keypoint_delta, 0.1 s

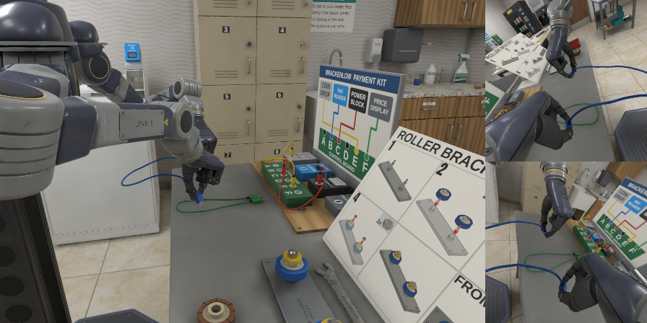R -108 328 674, -13 99 9, 54 -1 84, 6, tips 13 33 124, 16 62 125, 7 45 63, -10 44 55, -22 42 51. L -139 328 840, -13 99 -10, -57 1 82, 4, tips 12 -34 124, 15 -62 126, 7 -45 62, -10 -43 56, -22 -42 51. Base. Camera 426, 0 35 94, 100 0 0

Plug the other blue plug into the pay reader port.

R488491495477492524472492513t501508498i501492498m500500500r500500500l500500500 L483490510481494468482494480t505490497i502511497m500500500r500501500l501500500 B500500500
